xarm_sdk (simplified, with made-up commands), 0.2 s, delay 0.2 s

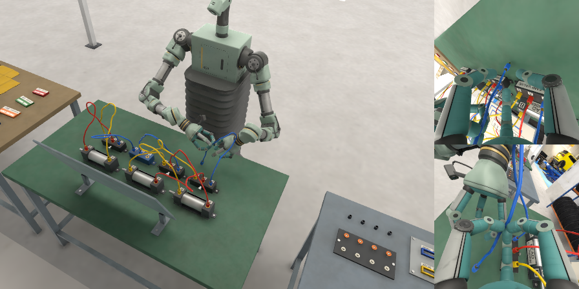R 468 190 185, 8 94 -34, 100 -9 0, 2, tips 0 -12 132, 7 5 132, -5 4 132. L 425 203 106, 14 -61 -78, -18 76 -63, 40, tips 0 28 146, 24 -14 146, -24 -14 146. Base. Camera 1389 613 1234, -64 -28 -71, -45 89 6
right.set_servo_cartesian([467.6, 189.5, 185.4, 179.6, -70.0, 85.3])
right.set_gripper_position(11)
right.move_thumb(0.0, -12.2, 132.5)
right.move_index(6.9, 4.6, 132.4)
right.move_middle(-4.9, 3.8, 131.7)
left.set_servo_cartesian([425.3, 202.7, 105.9, -141.0, -0.1, -166.7])
left.set_gripper_position(238)
left.move_thumb(0.0, 27.6, 146.3)
left.move_index(24.0, -14.0, 146.3)
left.move_middle(-24.4, -14.3, 146.2)
base.move(0.0, 0.0, 0.0)

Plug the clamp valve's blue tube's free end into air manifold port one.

right.set_servo_cartesian([468.4, 189.4, 185.3, 179.7, -69.9, 85.2])
right.set_gripper_position(0)
right.move_thumb(0.0, -8.3, 129.7)
right.move_index(2.1, 1.4, 128.7)
right.move_middle(-1.9, 1.2, 128.8)
left.set_servo_cartesian([462.0, 161.7, 57.3, -135.0, 2.4, -188.9])
left.set_gripper_position(237)
left.move_thumb(0.0, 27.8, 146.4)
left.move_index(23.6, -14.8, 146.2)
left.move_middle(-24.3, -14.2, 146.2)
base.move(0.0, 0.1, 0.0)
